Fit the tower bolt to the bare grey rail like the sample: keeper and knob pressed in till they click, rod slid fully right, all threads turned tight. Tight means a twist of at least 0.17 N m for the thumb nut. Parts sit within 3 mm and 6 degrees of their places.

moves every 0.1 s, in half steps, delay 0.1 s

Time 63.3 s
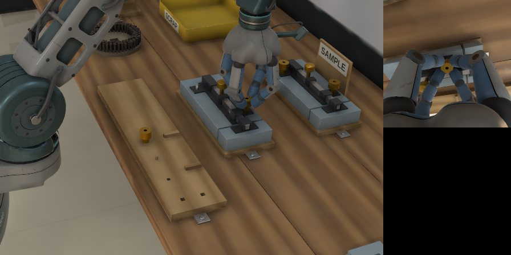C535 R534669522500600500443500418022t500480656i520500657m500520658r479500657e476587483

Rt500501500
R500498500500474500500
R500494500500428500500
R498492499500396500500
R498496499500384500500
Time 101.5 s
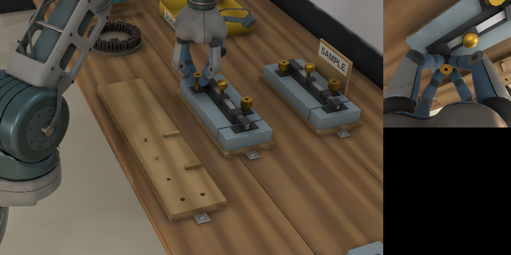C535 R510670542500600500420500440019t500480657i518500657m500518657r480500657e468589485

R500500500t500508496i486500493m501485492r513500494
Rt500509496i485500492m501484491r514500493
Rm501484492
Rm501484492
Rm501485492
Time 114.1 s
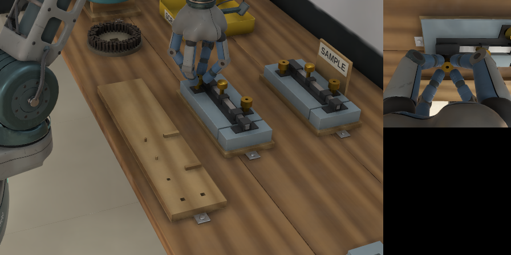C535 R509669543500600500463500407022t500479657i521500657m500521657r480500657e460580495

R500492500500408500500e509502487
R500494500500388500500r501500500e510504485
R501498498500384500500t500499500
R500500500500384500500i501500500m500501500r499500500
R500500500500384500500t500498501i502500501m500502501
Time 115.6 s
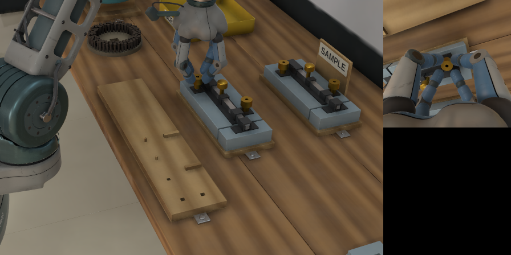C535 R510668542500600500547500588026t500477658i522500657m500522657r478500657e465584488

R500500500500384500500
R500500500500384500500
R500500500500382500500
R500500500500382500500
R500500500500384500500
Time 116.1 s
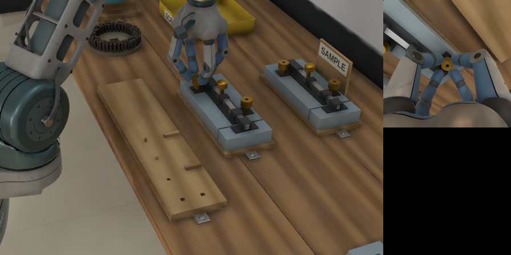C535 R509668543500600500444500583026t500477658i522500657m500522657r478500657e467585487

R500498500500384500500
R498500499498384499500
R500500500501384498500e505508493
R500502500500384500500
R501504498500390500500
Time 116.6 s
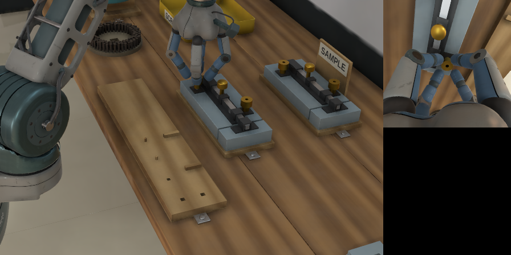C535 R510668543500600500401500489026t500477658i522500657m500522657r478500657e468587486

R500506500500418500500
R500506500501452498500
R500504500501478498500
hold
hold
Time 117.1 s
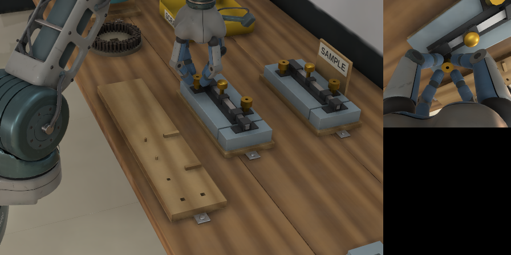C535 R510669543501600500420501440026t500477658i522500657m500522657r478500657e468588486

R498500499500504500500t500506500i495500500m500495500r505500500
R498500499500512500500
R500500500500548500500i495500500r505500500
R500500500500588500500t500503498i496500498m500497498r503500498
R500500500500606500500t500506496i492500495m500492495r508500495
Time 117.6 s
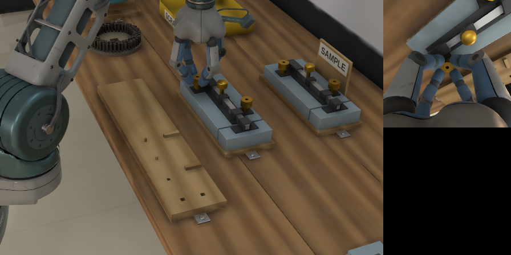C535 R510669543501600500408501462020t500481659i520500658m500520658r481500658e467587486

R500498500500610500500t500508495i488500493m500488493r512500493
R500498500502610501500t500509496m500488494r512500494
R500496500502610501500t500508496i488500494r512500494e501498498
R500496500500610500500
R500496500500610500500
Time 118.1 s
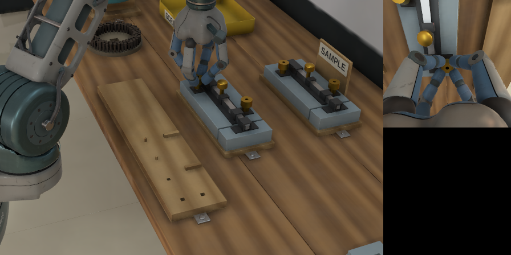C535 R510670542500600500419500558017t500482657i518500657m500519656r482500657e467586487

R500496500500610500500m500488494
R500496500500610500500
R500496500500610500500
R500496500502610501500
R500496500502610501500
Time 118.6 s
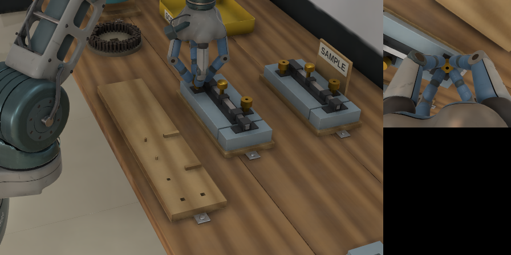C535 R509670542500600500507500600017t500482657i518500657m500519656r482500657e466584488

R500496500500612500500
R500496500500612500500
R500496500500610500500
R500496500500610500500
R500496500500610500500e497498501
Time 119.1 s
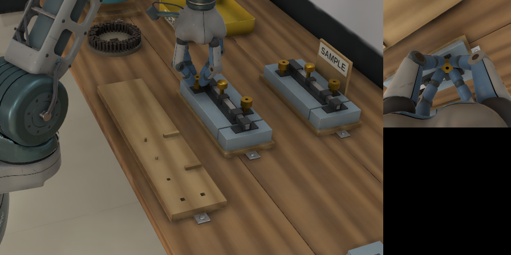C535 R509670542500600500589500546017t500482657i518500657m500518656r482500657e465583490

R500496500500610500500
R500496500500610500500
R500496500501610498500
R500496500501610498500
R500496500500610500500
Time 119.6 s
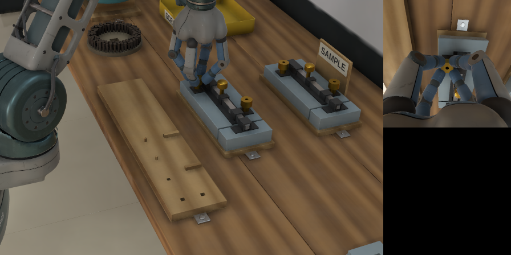C535 R509670543500600500586500448017t500482657i518500657m500518656r482500657e463582491

R500496500500610500500
R500496500500610500500
R500496500500610500500
R500496500500610500500
R500496500501602498500
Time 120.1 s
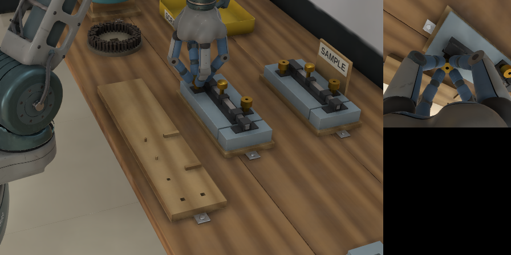C535 R509670543500600500500500400017t500482657i518500657m500519656r482500657e462581494

R500496500501564498500
R500496500500524500500
hold
hold
hold
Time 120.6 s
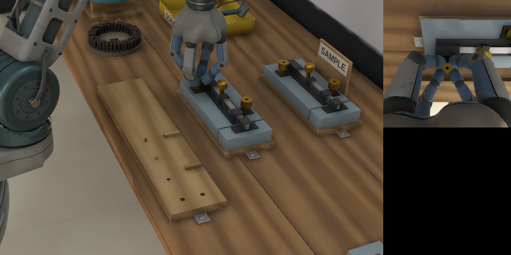C535 R510670543500600500462500407017t500482657i518500657m500519656r482500657e461581495

hold
R500494500
R500492500
hold
hold
R498498499
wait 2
R500498500
Rt500505498i493500497m500493497r507500497
R500494500t500501500i499500500m500499500r501500500
R500490500t500498500i502500500m500502500r498500500
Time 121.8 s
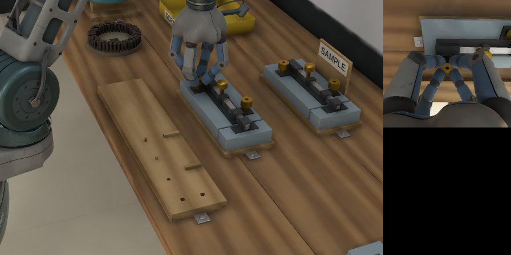C535 R509670543500600500462500407018t500482657i519500657m500519657r482500657e461581495

Rt500497500i502500500m500502500r498500500
hold
hold
R498500499500482500500t500499500i501500500m500501500r498500500
R498494499500438500500t500499500i502500500
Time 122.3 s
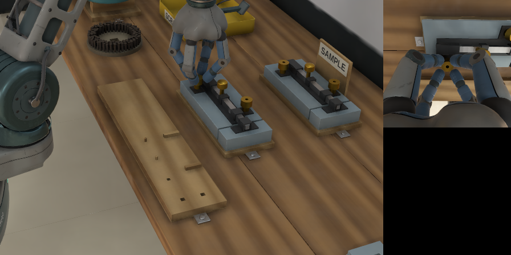C535 R510668543500600500464500407023t500479657i521500657m500521657r479500657e461580494

R501492498500402500500t500499500m500501500
R501496498500386500500t500499500
R500500500500384500500
R500500500500384500500
R500498500500384500500
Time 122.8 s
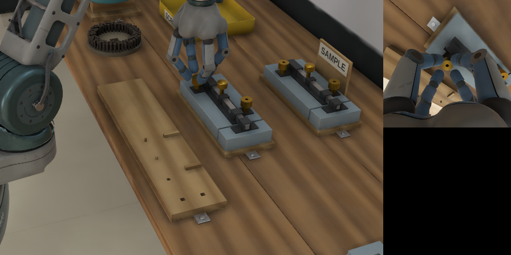C535 R509667543500600500553500415025t500478657i523500657m500522657r478500657e462581492

R500498500500384500500
R498500499500382500500
R500502500500382500500
R501500498500384500500
R500500500500384500500
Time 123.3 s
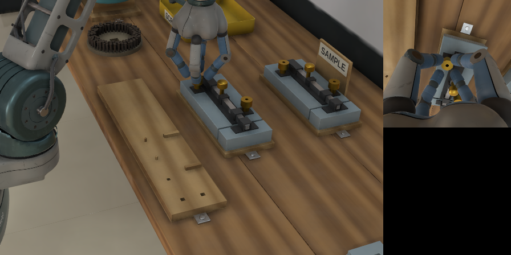C535 R509667543500600500600500507025t500477657i523500657m500522657r478500657e464582490

R500500500500384500500
R500500500500384500500
R500500500500384500500
R500500500500384500500
R500498500500384500500
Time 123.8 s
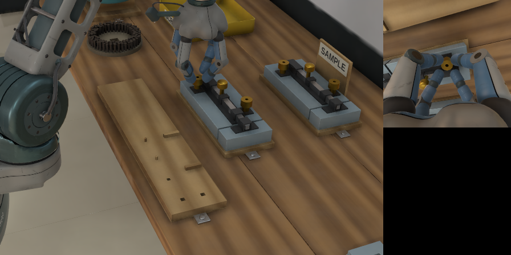C535 R509667543500600500541500591025t500477657i523500657m500522657r478500657e465584488

R500498500500384500500
R498500499500384500500
R500500500500382500500
R500500500500382500500e506512492
R500500500501384498500
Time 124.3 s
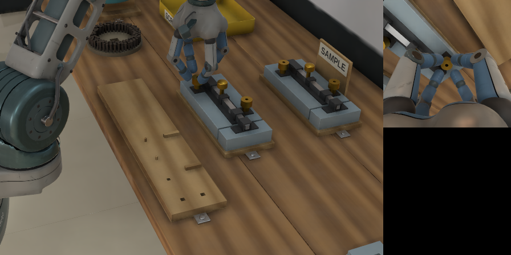C535 R509667543499600500438500579025t500477657i523500657m500522657r478500657e467586487

R499500497500384500500
R500500500500384500500
R500502500500384500500
R500502500501384498500
R500504500501396498500
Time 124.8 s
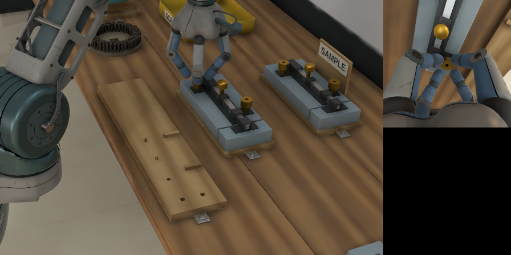C535 R509668542500600500401500483025t500477657i523500657m500522657r478500657e467587486

R500506500500428500500
R500506500500460500500
hold
hold
R501500498500500500500
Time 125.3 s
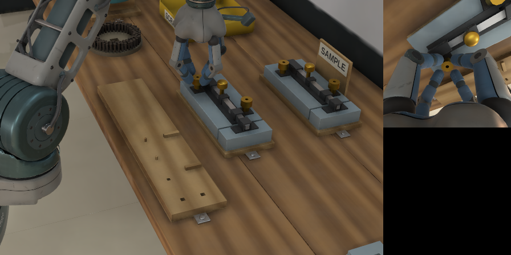C535 R509669543500600500420500440025t500477657i523500657m500522657r478500657e468588486

hold
R500500500
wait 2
R500502500
hold
R500502500
hold
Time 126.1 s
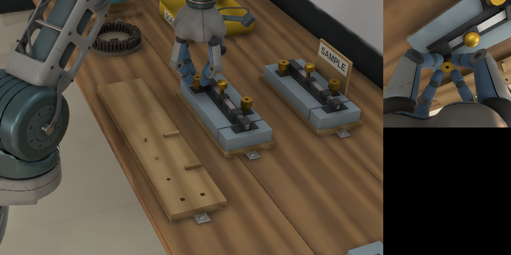C535 R509669543500600500420500440025t500477657i523500657m500522657r478500657e468588486

hold
R500500500500502500500t500503500i497500500m500498500r503500500
R500500500500512500500t500504500i496500500m500496500r504500500
R500500500500550500500t500504500
R500500500500588500500t500504500i501500500m500499500r504500500
R498500499500606500500t500502499i496500498m500496498r504500498
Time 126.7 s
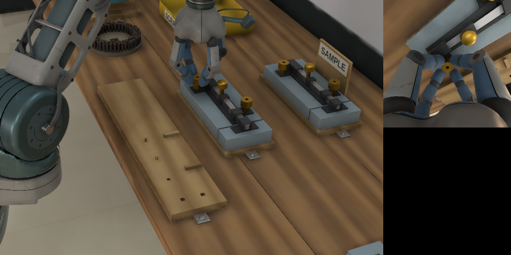C535 R510669543500600500408500462020t500481658i520500657m500520657r480500657e468588486

R498500499500610500500t500505496i490500495m500491495r509500495
R498500499500610500500t500508495i486500493m500487493r512500493
R500498500500610500500m500489494r511500494
R500498500500610500500t500507497i488500495e502500501
R498498499500610500500m500490495
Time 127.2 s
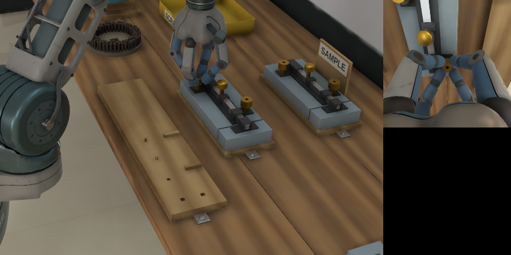C535 R510670543500600500419500558017t500482656i519500656m500518656r482500656e467586487

R498498499500610500500
R498498499500610500500
R500498500500610500500
R500498500502610501500
R500498500502610501500
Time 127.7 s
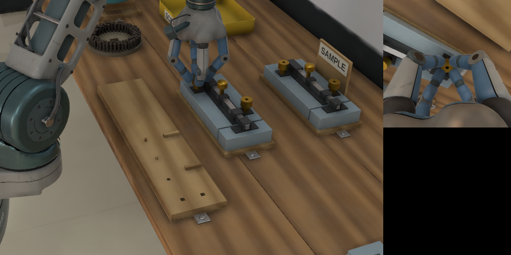C535 R510670543500600500507500600017t500482656i519500657m500518656r482500656e466585488

R498496499500610500500
R497498501500610500500
R499498502500610500500
R500496500500610500500
R500498500500610500500
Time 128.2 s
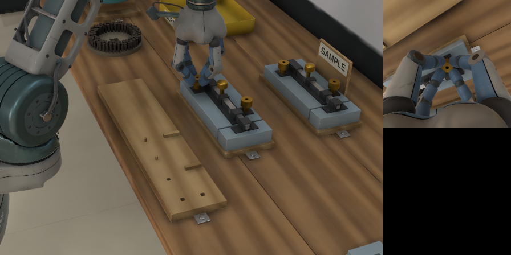C535 R510670542500600500589500546017t500482656i519500657m500518656r482500656e465583490

R500498500500610500500
R499496502500610500500
R499496502500610500500
R500498500500610500500
R500498500500610500500
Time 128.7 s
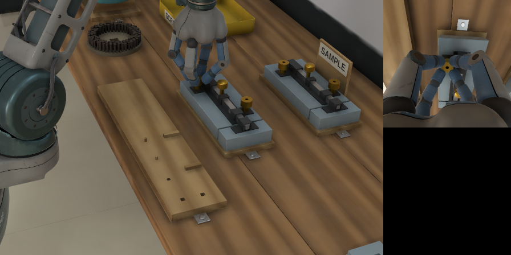C535 R509670542500600500586500448017t500482656i519500657m500518656r482500656e463582492

R500496500500610500500
R500496500501610498500
R500498500500610500500e495498504
R500496500500610500500
R500496500498602499500
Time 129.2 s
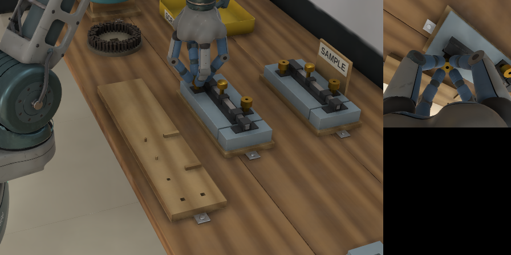C535 R509670542499600500501500400017t500482656i519500657m500518656r482500656e462581494

R500496500498566499500
hold
Ri488499494r511499495
hold
hold
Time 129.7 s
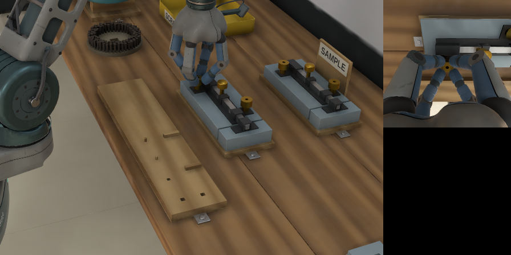C535 R509670543500600500463500407017t500482656i519500657m500518656r482500656e461581495

hold
hold
R501494498
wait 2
Rt500505498i491499495m500493497r509499496
Rt500502499i497500498m500498499r503500498
R500494500t500499500i501500500m500501500r499500500
Rt500498500i502500500m500502500r498500500
R498496499500494500500
R498496499500452500500m500501500
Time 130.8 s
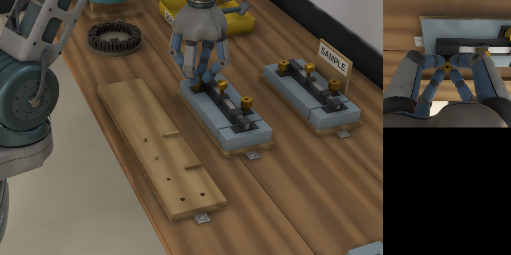C535 R510668543500600500463500407020t500480657i520500657m500520656r480500657e461580494

R498492499500408500500t500499500i502500500r499500500
R501494498500388500500t500499501m500501501r498500501
R500498500500384500500t500498501i502500501m500502501
R500500500500384500500
R500500500500384500500r499500500
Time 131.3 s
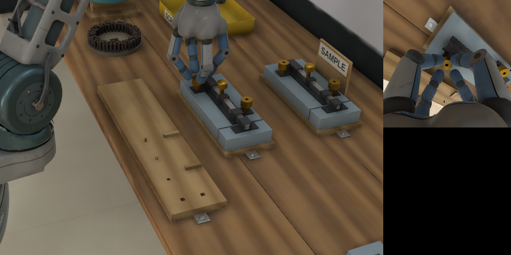C535 R509667542500600500547500412024t500478657i522500657m500521657r478500658e462581492

R500500500499384502500r499500500
R500500500499384502500
R501500498500382500500
R501500498502382501500e510508485
R500500500500384500500
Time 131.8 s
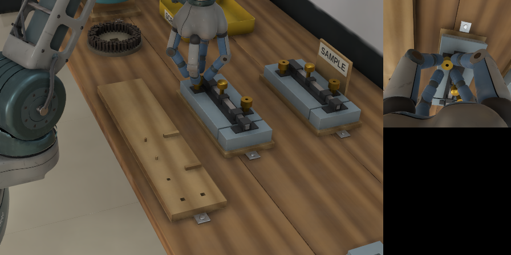C535 R510667542500600500600500501025t500478658i523500658m500522657r477500658e464582490

R500500500500384500500
R499500502500384500500
R501500498500384500500
R501500498500384500500
R498498499500384500500
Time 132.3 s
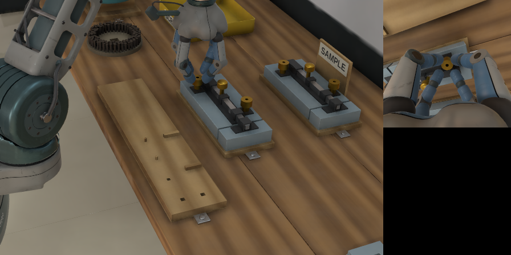C535 R510667542500600500547500588025t500478658i523500658m500522657r477500658e466584488

R498500499500384500500
R500500500500384500500
R500500500500384500500
R499500502500382500500
R500500500500384500500
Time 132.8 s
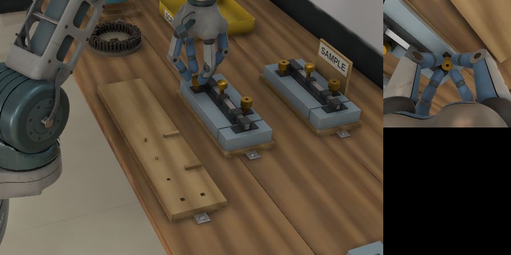C535 R509667542500600500444500583025t500478658i523500658m500522657r477500658e467585487

R500500500500384500500
R500500500500384500500
R500500500501384498500
R500502500501384498500
R500504500500388500500
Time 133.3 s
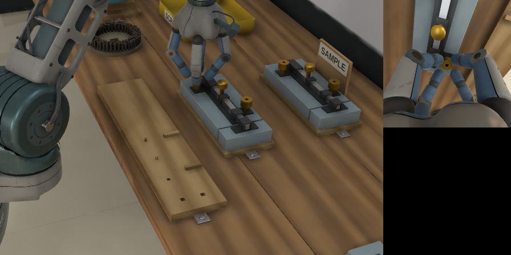C535 R509668542500600500401500490025t500478658i523500658m500522657r477500658e467587486

R500506500500418500500
R500506500500452500500e503510492
R501504498500478500500
hold
hold
